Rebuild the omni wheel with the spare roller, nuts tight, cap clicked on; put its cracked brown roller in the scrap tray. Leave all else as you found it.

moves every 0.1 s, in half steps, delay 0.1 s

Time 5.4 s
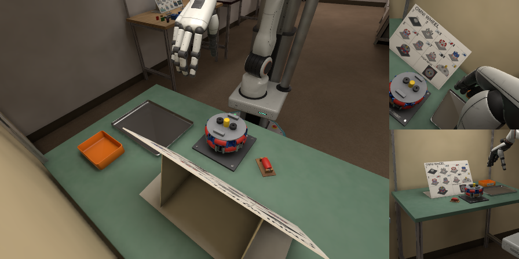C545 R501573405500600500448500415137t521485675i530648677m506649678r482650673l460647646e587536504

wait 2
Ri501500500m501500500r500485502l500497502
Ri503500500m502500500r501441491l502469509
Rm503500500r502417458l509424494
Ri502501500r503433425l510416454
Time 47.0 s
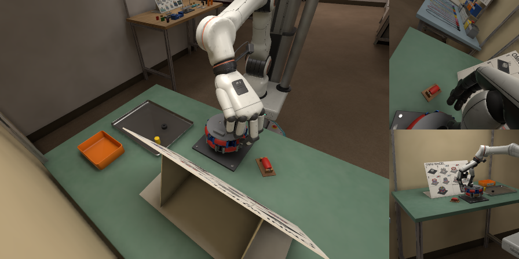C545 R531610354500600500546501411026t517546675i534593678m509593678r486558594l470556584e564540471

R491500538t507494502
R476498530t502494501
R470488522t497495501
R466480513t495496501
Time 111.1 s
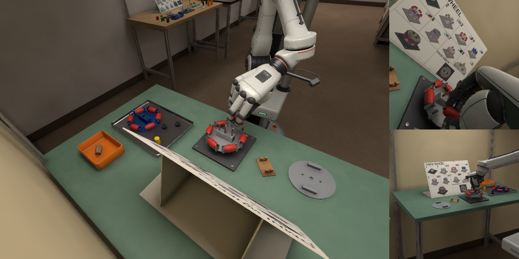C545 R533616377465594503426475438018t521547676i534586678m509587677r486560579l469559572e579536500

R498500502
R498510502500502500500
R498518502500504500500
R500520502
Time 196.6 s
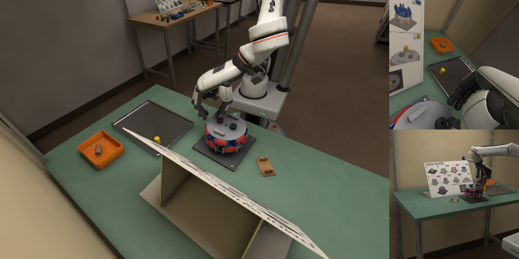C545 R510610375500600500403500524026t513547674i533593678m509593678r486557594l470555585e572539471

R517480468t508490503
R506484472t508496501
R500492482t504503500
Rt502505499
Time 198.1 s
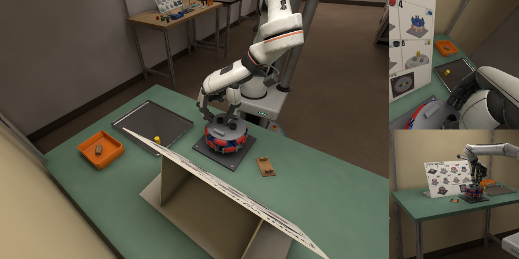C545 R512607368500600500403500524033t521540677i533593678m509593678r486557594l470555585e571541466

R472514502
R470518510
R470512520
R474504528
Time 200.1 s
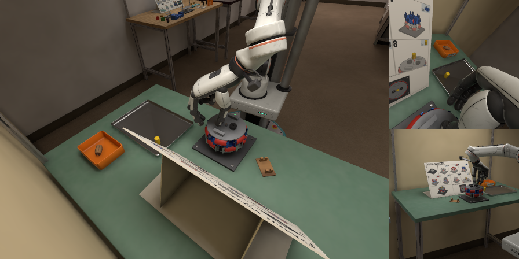C545 R503610371500600500403500525035t528538677i533593678m509593678r486557594l470555585e569541468

R519500534t489502499
R532498521t489497501
R538500503t492493501
R536498487t496489502
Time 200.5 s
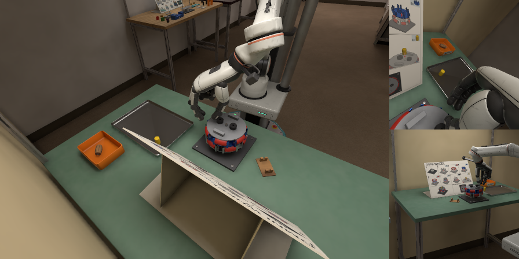C545 R507610376500600499403500525023t518549675i533593678m509593678r486557594l470555585e572539472

R530490474t501488503
R521482468t505488503
R503486466t509492502
R484496472t506499500
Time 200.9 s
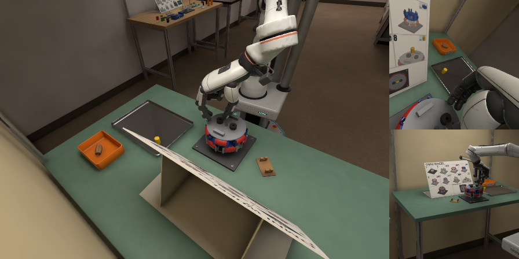C545 R512608371500600500403500524036t517536677i533593678m509593678r486557594l470555585e571541467

R472508488t503503500
R468516505t501504499
R470512520
R474504528t500503499
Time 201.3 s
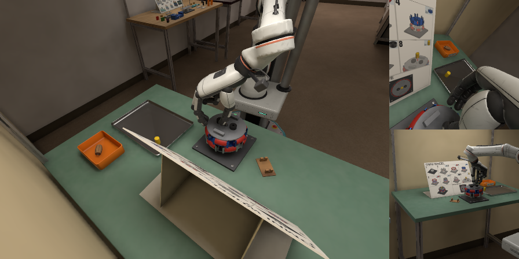C545 R506610369500600500403500524037t523536677i533593678m509593678r486557594l470555585e569542465

R485500536t497507499
R497500540t494509499
R513500536t488511498
R528502528t486511498
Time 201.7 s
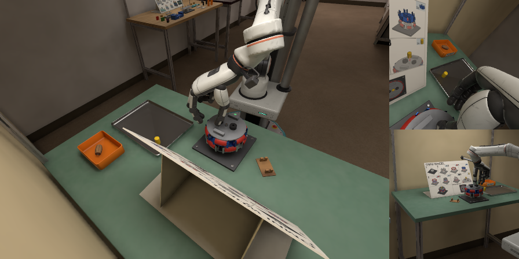C545 R504610373500600499403501525038t538534678i533593678m509593678r486557594l470555585e570540470

R532502517t478510498
R532498505t473506499
R530490492t470500500
R528480484t467495500
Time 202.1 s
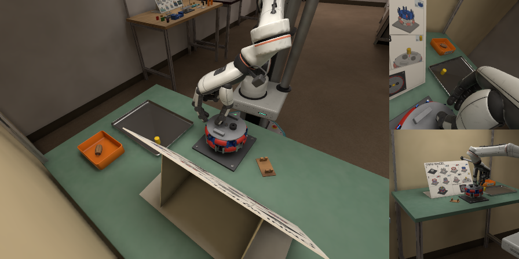C545 R509610373499600499403499526021t540551674i533593678m509593678r486557594l470555585e571540470

R518482482t470490501
R508490488t470493499i500498500m500498500
R506508500t499496501
R514524514500492500500t512499502
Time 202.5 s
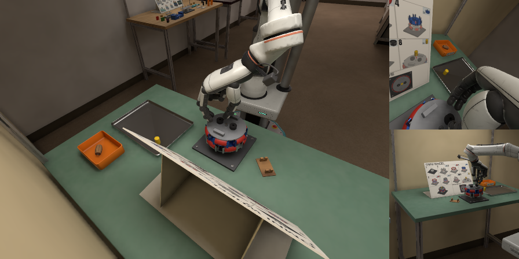C545 R513607369500600500403500525029t504543675i533592678m509592678r486557594l470555585e572541467

R512516516500460500500t516500502
R506504508500426500500
R500498506498410498500t504501500
R500498506498410498500t502500500
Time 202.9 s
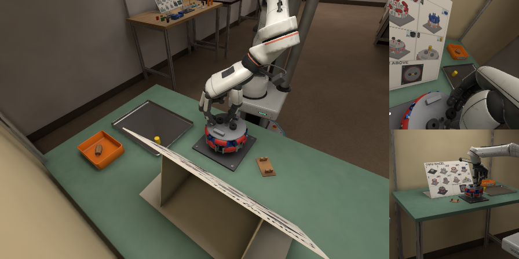C545 R515611371500600501401500487028t521542677i533591678m509591678r486557594l470555585e575537482

R500498506496416500500
R502498504496430500500
R500498504496442500500
R500498504496446500500
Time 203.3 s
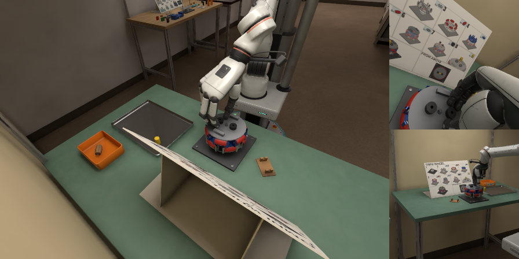C545 R515610371500600501421501438028t522542677i533591678m509591678r486557594l470555585e577536491

R498498504498446498500t500505500i500495500m500495500
R498498502498448498500t500511497i500495499m500495498r500500498l500500499
R498498502498450498500t501523493i499489497m500489496r500500496l500500496
R500498502498450498500t502528490i498487495m500487494r500500496l501501496
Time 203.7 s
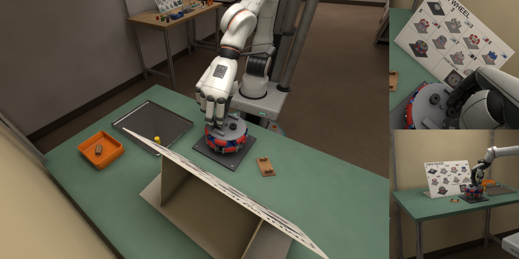C545 R514611372500600501456501410017t522548676i533586677m509587677r486557593l470555584e576536492

R498496500498454498500t502524492r500500496l501501496
R498496500498474498500t501526490i498488496m499488495r500500496l501501496
R500496500498498498500r500500496
R502496500498524500500t499527490r500501496l500501497
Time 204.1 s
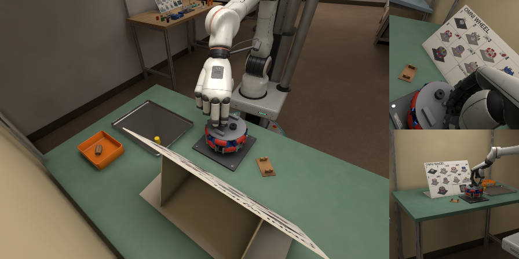C545 R514611372500600501480501402012t524551675i533585677m508584676r486557587l470557578e575536490

R502496500500542500500r500501496l500501497
R500496500500550500500
R498496498500552502500t501526490m500488495r499501497l500501497
R498496498500552502500
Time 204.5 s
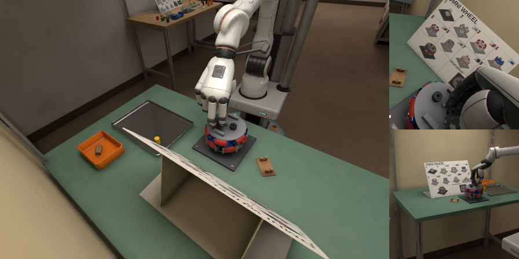C545 R515611372501600500452501413013t522551675i534584677m508585677r486558583l470558575e577536493

R498496500500554502500r499502498l500501498
R498496500500556502500
R496496500500558502500
R496496500502568502500t504526490i498490497m500485494r500502499
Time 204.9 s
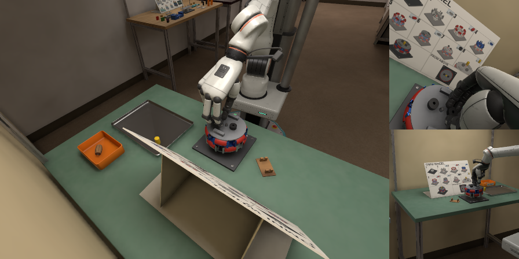C545 R515611371501600499424500435013t520551675i534583677m509587677r486559580l469559573e577536492

R494496500502580502500
R494496502502586502500t507526490m499484493
R496494502502592500500
R496494500504582500500t507517494i498495498m499491496
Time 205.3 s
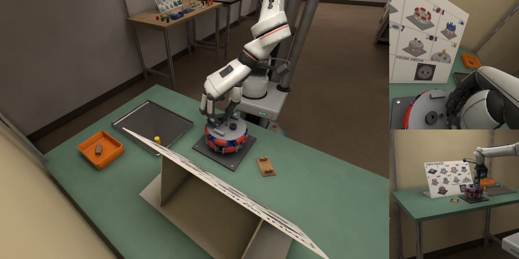C545 R515611371500600498400500494011t516551675i534581676m509586677r486561580l469559572e574538477

R496494502504548500500t503504499i499499499m500498499
R496494504504506500500t502499500i500501500m501501500
R498496506502458498500t503499500i500503500m501502500
R500496506502424498500t503499500i500503500m500503500
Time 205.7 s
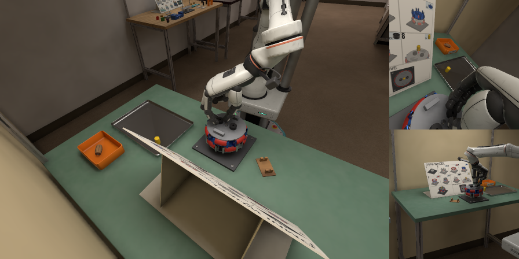C545 R514611371500600500401500517015t514549675i534582676m510587677r486561580l469559572e573539473

R500496506500412500500t502499500i500503500m500503500
R500498506498410500500t500498499i500503500
R500498506498416500500
R500496506496432500500t500499500
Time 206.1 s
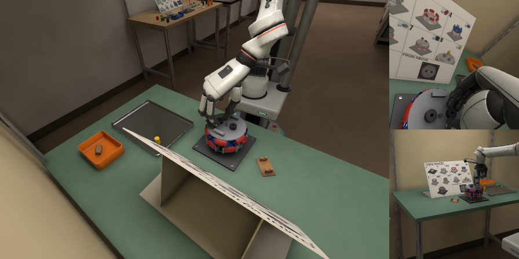C545 R514611371500600502411501454021t517546675i534586676m510590677r486561580l469559572e576536489

R500498504496442498500
R500498504496444498500t500501500
R498498502498446500500t505501502i500500502m499496501r500496514l501497512
R498496502498448500500t505501502r501496514
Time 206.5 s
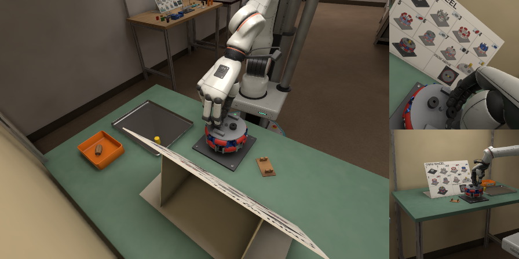C545 R515611372500600501441501420022t517546675i534587676m510590677r486561580l469559573e577536493

R498496502498448498500t504498501i500503501m499500500l500498509
R500498504498448498500t502506498i499498499m500497498r500500501l500500501
R500498502496456498500t500505500i500495500m500495500r499500501l500500501
R500498500496476498500t500503500i500496500m500501500
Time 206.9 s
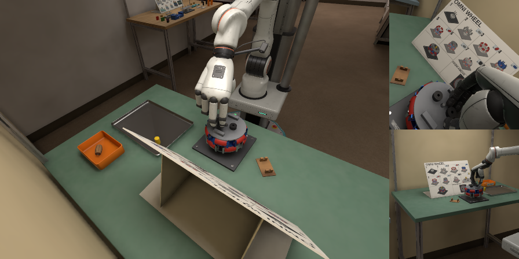C545 R514610372499600501475501403018t522548676i533587678m509587677r486557593l469556584e575536491

R500498502498500498500t500501500i500501500m500501500
R502500502500526498500t501514495i499496497m500495497r500501497l501500497
R502500500500544500500t502525491i498489496m499488495r500500496
R500498500500552500500t503528489i498487495m499486494r500500496l501501496
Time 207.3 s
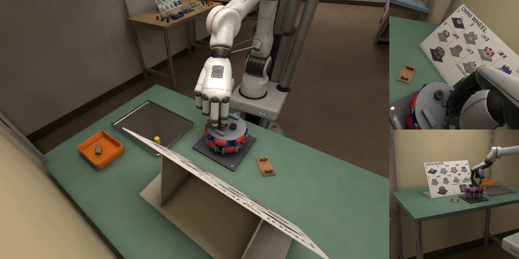C545 R514611372500600500469500405015t521550676i533585677m509586677r486557592l470556583e576536492

R500496500500552500500t504528489i498487496m499485494r500500496l501501496
R498496500500552502500r500500496
R498496500500554502500t507527490r500501496l501501497
R498496500502554502500r500501496l500501497
